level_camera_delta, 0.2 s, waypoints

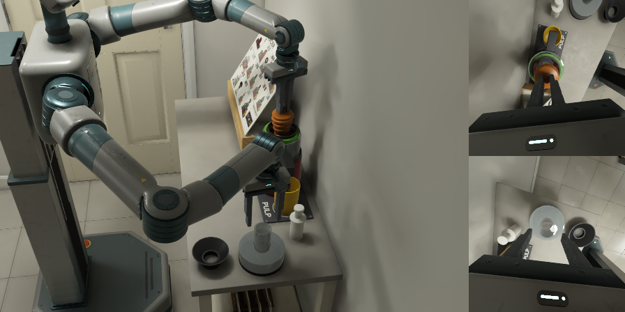R 87 1066 1025, 0 100 0, -96 0 -27, 78. L 159 909 1361, -1 100 0, -87 -1 -49, 15. Base. Camera 1242, 0 63 78, 100 0 0

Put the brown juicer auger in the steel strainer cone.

R500500500 L502521500500500500485 B500500500
